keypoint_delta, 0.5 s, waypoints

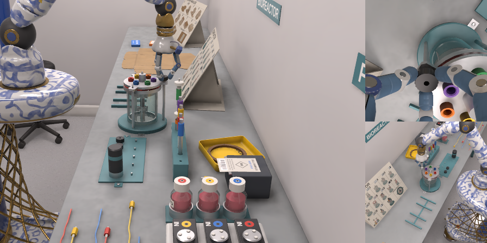R -52 472 1457, 0 100 0, -100 0 -8, 25, tips 0 -20 147, 18 10 147, -18 10 147. Base. Camera 668, 1 41 91, 100 -3 0

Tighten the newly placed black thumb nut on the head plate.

R500503500481501493518501506t500514493i482490490m517490491 B500500500
